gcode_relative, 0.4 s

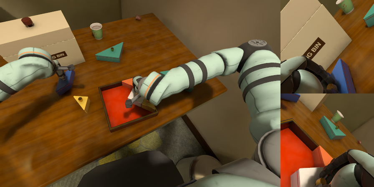R 428 -112 68, 2 -1 -100, 100 4 2, 12, tips 13 25 105, 18 50 106, 3 49 105. L 590 189 63, 0 0 -100, -98 -22 0, 9, tips 13 -28 105, 18 -50 106, 3 -49 105. Base. Head -16 49. Camera 171 -22 524, 47 -19 -86, -28 -96 6

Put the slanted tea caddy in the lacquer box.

T1 G91 G1 X2.6 Y-12.4 Z11.4 A0.0 B0.1 C1.8 S35.4
T1 M100 (thumb) -0.1 -11.3 0.1
T1 M100 (index) 0.1 14.6 0.2
T1 M100 (middle) -0.1 15.6 0.2
T2 G91 G1 X-25.0 Y-49.6 Z20.3 A-0.2 B0.0 C-16.1 S0.0
